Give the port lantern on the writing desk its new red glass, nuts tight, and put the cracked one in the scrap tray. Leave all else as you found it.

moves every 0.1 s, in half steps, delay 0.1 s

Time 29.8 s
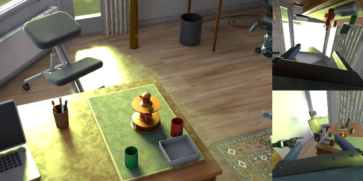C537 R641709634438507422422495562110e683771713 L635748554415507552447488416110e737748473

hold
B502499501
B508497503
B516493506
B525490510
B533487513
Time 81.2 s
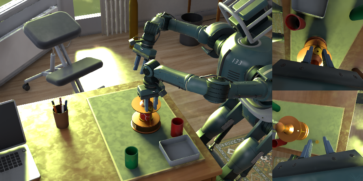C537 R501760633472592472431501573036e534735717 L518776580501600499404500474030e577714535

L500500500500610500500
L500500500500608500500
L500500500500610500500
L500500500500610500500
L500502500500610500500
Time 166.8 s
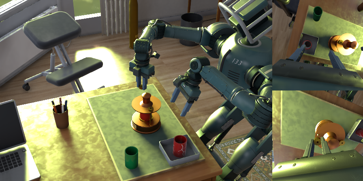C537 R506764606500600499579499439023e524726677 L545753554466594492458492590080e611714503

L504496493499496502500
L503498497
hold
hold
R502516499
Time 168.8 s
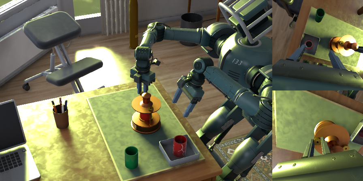C537 R507773606500600498579499439023e523730679 L547752552464593492456491589080e614714501

R499504502
R499500502
R500500500
R500502500
R500506500
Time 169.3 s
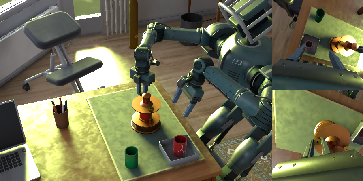C537 R507774606500600498579498439023e523731679 L546752552464593492456491589080e614714501

R500506500
R500506500
hold
R502508501
hold
hold
R500506500
hold
hold
R500500500
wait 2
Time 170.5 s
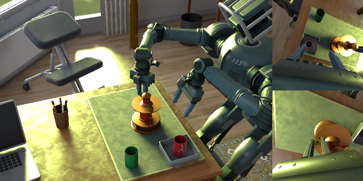C537 R507774606500600498579499439023e523731679 L546752552464593492456491589080e614714501

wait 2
R500500500500544500500
R500500500500588500500
R500500500501602498500
R498500499501604498500
R498500499501604498500
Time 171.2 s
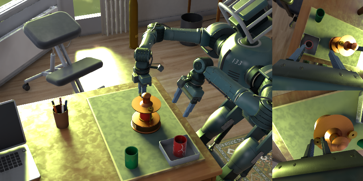C537 R507774606500600499529498404023e523731679 L546752552464593492456491589080e614714501

R498500499500604500500
R498500499500604500500
R498500499501604498500
R498500499501606498500
R498500499500604500500
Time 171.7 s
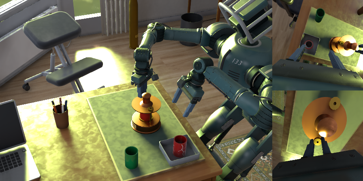C537 R507775606501600499436499423023e523730678 L546752552464593492456491589080e614714501

R498500499500604500500e501488502
R498500499500604500500
R498500499501604498500
R498500499501604498500
R498500499501604498500
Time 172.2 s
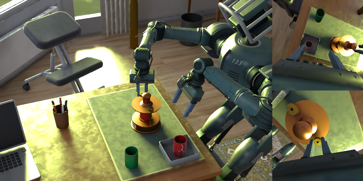C537 R507775606501600498401501511023e523729679 L546752552464593492456491589080e614714501

R498500501501604498500
R498500501501604498500
R498500501500606500500
R498500501500604500500
R498500501501604498500
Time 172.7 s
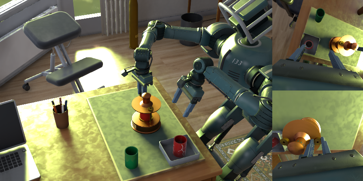C537 R507775606501600498455502589023e523728679 L546752552464593492456491589080e614714501

R498500501501604498500
R498500501501606498500
R498500501500604500500
R499500502500604500500e501488502
R499500502501604498500
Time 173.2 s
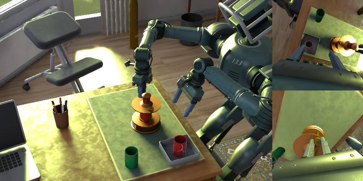C537 R507775606500600498550502587023e523727679 L546752552464593492456491589080e614714501

R499500502501604498500
R499500502501604498500
R499500502502596499500
R499500502502560499500
R499500502501522498500
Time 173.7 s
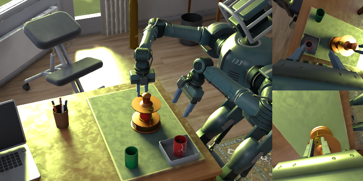C537 R507775606500600498599500513023e524725679 L546752552464593492456491589080e614714501

hold
hold
R499500502500496500510
R499500502500486500507
R499500502500448500500
R500500500500410500500
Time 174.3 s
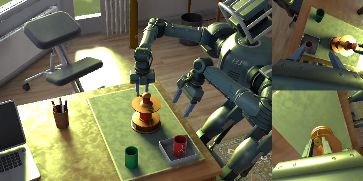C537 R506775606500600498599500512030e524725680 L546752552464593492456491589080e614714501

R501500498500392500500
R501500498500390500500
R500502500501390502500
R500500500499390502500
R500500500500392500500e500502500
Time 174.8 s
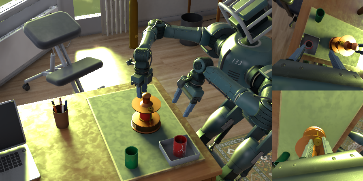C537 R506775606500600498546501589030e523727679 L546752552464593492456491589080e614714501

R500500500500390500500
R500500500499390502500
R500500500499390502500
R500500500500392500500
R500500500500390500500
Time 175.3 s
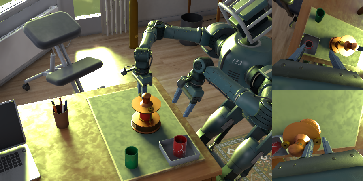C537 R506775606500600498456502590030e523728679 L546752552464593492456491589080e614714501

R500500500499390502500
R500500500499390502500
R500500500500390500500
R500500500500390500500
R500500500500392500500e500500500
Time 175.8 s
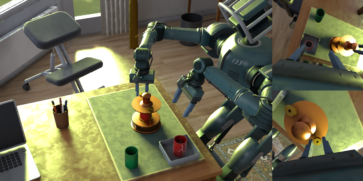C537 R506775606500600498400500497030e523730679 L546752552464593492456491589080e614714501

R500500500500390500500
R500500500500390500500
R500500500499392502500
R498500499499390502500
R500500500500390500500
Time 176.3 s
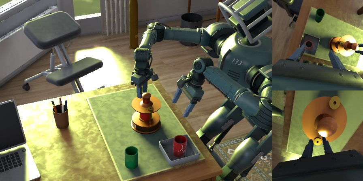C537 R506775606500600499452499412030e523730679 L546752552464593492456491589080e614714501

R501500498500390500500
R500500500500390500500
R500500500500390500500
R500500500500398500489
R500500500499440502500
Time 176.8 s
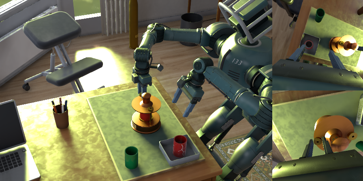C537 R506775606501600498552498415030e523732678 L546752552464593492456491589080e614714501

R500500500500492500500
R499500502500548500500
R500500500500590500500e501488502
R500500500500608500493
R500500500501610498504
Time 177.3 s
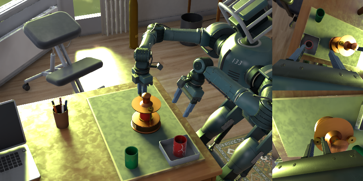C537 R506775606500600498544498410024e523731679 L546753552464593492456491589080e614714501

R500500500501610498500
R500500500501610498500
R500500500501610498500
R500500500500610500500
R500500500500610500500
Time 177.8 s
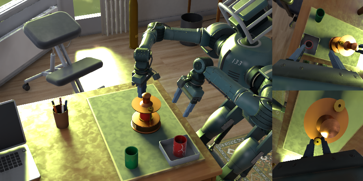C537 R506775606500600499445499417023e523730679 L546752552464593492456491589080e614715501

R500500500501608498500
R498500499501610498500
R498500499501610498500
R498500499500610500500
R498500499500610500500
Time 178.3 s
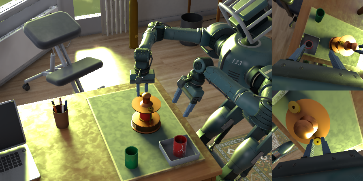C537 R507775606501600499400501505023e523729679 L546752552464593492456491589080e614715501

R498500499498610499500
R498500499500610500500e501490502
R498500499501610498500
R498500499500610500500
R498500499500610500500
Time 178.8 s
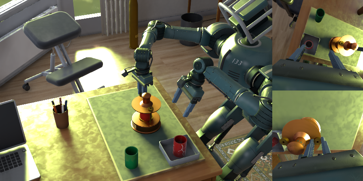C537 R507775606501600498455502589023e523728679 L546752552464593492456491589080e614714501

R498500499500608500500
R498500501500610500500
R498500501500610500500
R498500501501610498500
R498500501501610498500e502488501
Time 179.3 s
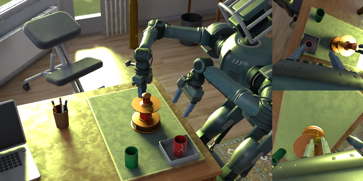C537 R507775606500600498554501584023e523727679 L546752552464593492456491589080e615714501

R498500501500610500500
R498500501500602500500
R498500501501564498500
R498500501501522498500
R498500501500504500500
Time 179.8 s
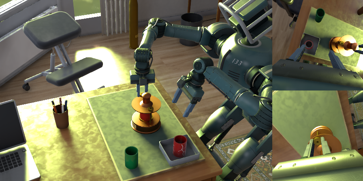C537 R507775605500600498599500510023e524725679 L546752552464593492456491589080e614714501

hold
hold
R498500501500496500510
R498500501500486500507
R500500500500448500500
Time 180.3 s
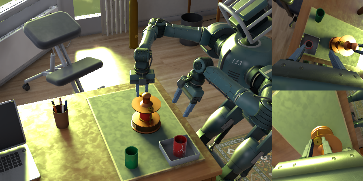C537 R506775606500600498599500510033e524725679 L546752552464593492456491589080e614714501

R502500501500410500500
R500500500499394502500
R500500500499390502500
R500500500500390500500
R500502500500390500500
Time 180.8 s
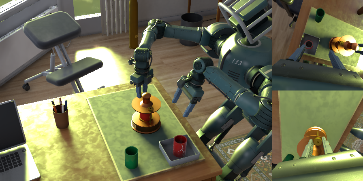C537 R506775606501600498556501583030e523726679 L546752552464593492456491589080e614714501

R500500500499390502500
R500500500499390502500
R500500500499390502500
R500500500500390500500e500500500
R500500500500390500500
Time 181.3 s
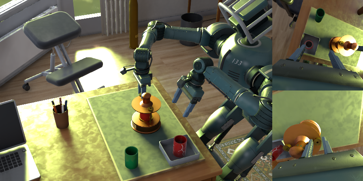C537 R506775606501600498456502590030e523728679 L546752552464593492456491589080e614714501

R501500498499392502500
R500500500499390502500
R500500500500390500500
R500500500500390500500
R500500500500390500500
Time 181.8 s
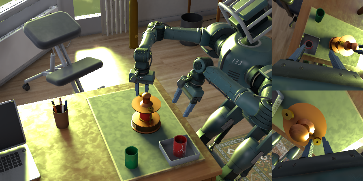C537 R506775606501600499400501508030e523729679 L546752552464593492456491589080e614714501

R500500500499390502500
R500500500499390502500
R500500500500392500500
R500500500500390500500
R500500500500390500500
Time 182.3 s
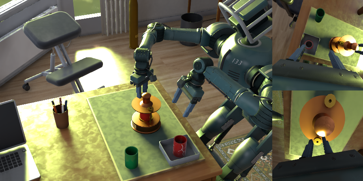C537 R506775606500600499443499418030e523731679 L546752552464593492456491589080e614714501

R500500500500390500500
R500500500500390500500e500498500
R500500500499390502500
R500500500499390502500
R500500500500398500489
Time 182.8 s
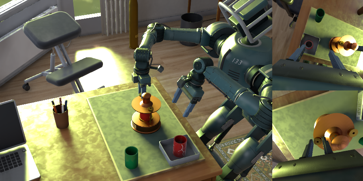C537 R506775606500600498543498410030e523731679 L546752552464593492456491589080e614714501

R500500500500440500500
R500500500500492500500
R499500502500548500500
R500500500500590500492
R500500500501606498500
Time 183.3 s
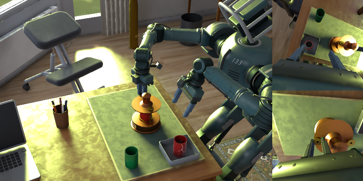C537 R506775606500600498553498415024e523732679 L546752552464593492456491589080e614714501

R500500500501610498500
R500500500500610500500
R500500500500610500504e501490502
R500500500501610498500
R500500500501610498500
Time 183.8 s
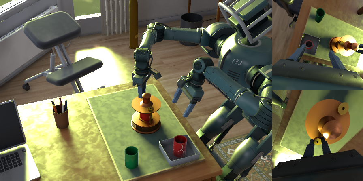C537 R506775606500600498454499411024e523730679 L546753552464593492456491589080e614714501

R500500500500610500500
R500500500500608500500
R498500499500610500500
R498500499500610500500
R498500499501610498500
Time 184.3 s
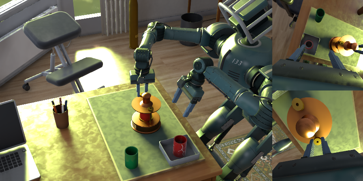C537 R507775606500600498401500485023e523730679 L546752552464593492456491589080e614714501

R498500499501610498500
R498500499500610500500
R498500499500610500500e501490502
R498500499500610500500
R498500499500610500500
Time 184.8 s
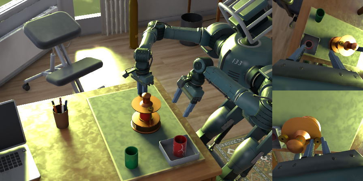C537 R507775606500600498446502584023e523728679 L546752552464593492456491589080e614714501

R498502499501610498500
R498502499501610498500
R498502501500610500500
R498502501500610500500
R498502501501610498500
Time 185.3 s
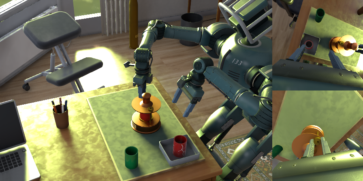C537 R507775606500600498545502589023e523727679 L546752552464593492456491589080e614714501

R498502501501612498500e502488501
R498502501501610498500
R498502501502602499500
R498502501501564498500
R498502501500524500500
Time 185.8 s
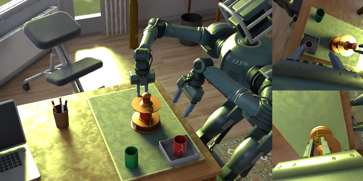C537 R507775605500600498599500513023e524725679 L546752552464593492456491589080e614714501

hold
hold
R498502501500496500510
R498502501500486500507
R500500500500448500500
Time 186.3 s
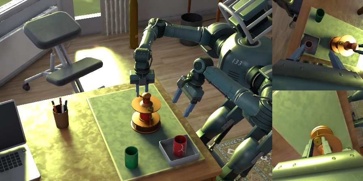C537 R506775606500600498599500510032e524725679 L546752552464593492456491589080e614714501

R502498501500410500500
R500500500499392502500
R500500500499390502500
R500500500499390502500
R500500500499390502500
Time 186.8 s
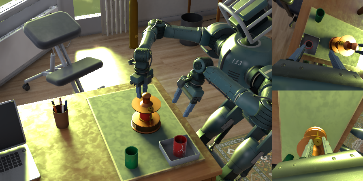C537 R506775606501600498556501583030e523726679 L546752552464593492456491589080e614714501

R500500500500390500500
R500500500500390500500
R500502500499392502500
R500500500499390502500
R500500500499390502500e500498500
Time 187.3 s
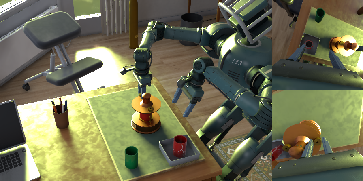C537 R506775606501600498456502590030e523729679 L546752552464593492456491589080e614714501

R501500498499390502500
R500498500500392500500
R500500500500390500500
R500500500499390502500
R500500500499390502500
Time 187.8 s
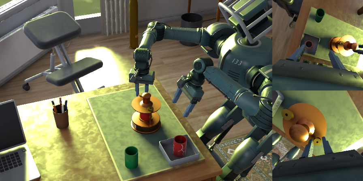C537 R506775606501600498400501507030e523729679 L546752552464593492456491589080e614714501

R500500500500392500500
R500500500500390500500
R500500500499390502500
R500500500499390502500
R500500500500392500500
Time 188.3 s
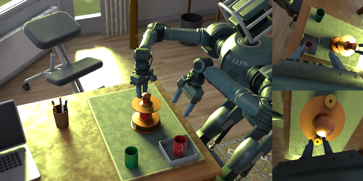C537 R506775606500600498444499417030e523731679 L546752552464593492456491589080e614714501

R500500500500392500500
R500500500500390500500
R500500500499390502500
R500502500499392502500e500496500
R500502500500398500489
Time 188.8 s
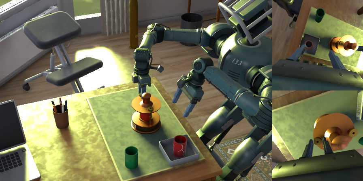C537 R506775606500600498543498410030e523732679 L546752552464593492456491589080e614714501

R500500500500440500500
R500500500500490500500
R500500500500548500500
R500500500500590500492
R500500500500606500500
